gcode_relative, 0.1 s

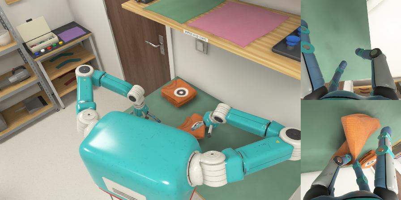R 422 -131 909, 32 44 -84, 50 67 54, 0, tips 0 -4 125, 81 0 120, 0 8 128, -83 0 119. L 331 199 897, 7 1 -100, -99 -12 -7, 30, tips 0 22 123, 96 0 109, 0 -22 124, -96 0 108. Base. Camera -388 -381 1895, 60 42 -68, 46 -88 -14

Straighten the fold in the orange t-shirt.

T1 G91 G1 X1.7 Y3.5 Z7.7 A0.4 B-0.1 C-0.5 S0.0
T2 G91 G1 X0.0 Y0.0 Z0.0 A0.0 B0.0 C0.0 S30.3
